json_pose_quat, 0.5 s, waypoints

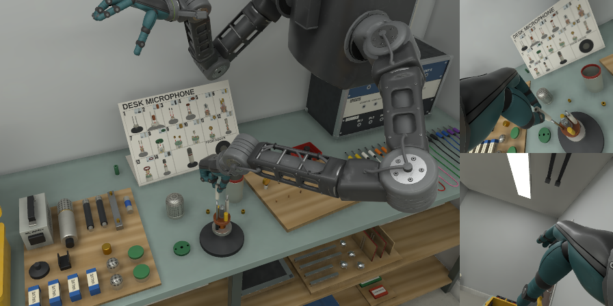R 582 -62 629, 76 30 -57, 61 -7 79, 96, tips 15 -12 123, 21 106 124, 4 106 125, -13 107 122. L 415 122 239, 1 -4 -100, -28 96 -4, 0, tips 15 -35 124, 16 -55 126, 6 -45 65, -10 -42 57. Base. Camera 734 885 1009, -33 -71 -62, -91 41 2
{"right": {"position": [0.582, -0.062, 0.629], "rotation": [0.201, 0.599, 0.652, 0.418], "gripper": 0.096, "thumb": [0.015, -0.012, 0.123], "index": [0.021, 0.106, 0.124], "middle": [0.004, 0.106, 0.125], "ring": [-0.013, 0.107, 0.122]}, "left": {"position": [0.415, 0.122, 0.239], "rotation": [0.001, -0.143, 0.989, -0.022], "gripper": 0.000, "thumb": [0.015, -0.035, 0.124], "index": [0.016, -0.055, 0.126], "middle": [0.006, -0.045, 0.065], "ring": [-0.010, -0.042, 0.057]}, "base": [0.000, 0.000, 0.000]}

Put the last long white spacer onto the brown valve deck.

{"right": {"position": [0.583, -0.062, 0.629]}, "left": {"position": [0.415, 0.121, 0.230], "rotation": [-0.005, -0.144, 0.989, -0.023], "thumb": [0.015, -0.044, 0.122], "index": [0.017, -0.048, 0.123], "ring": [-0.010, -0.042, 0.058]}}
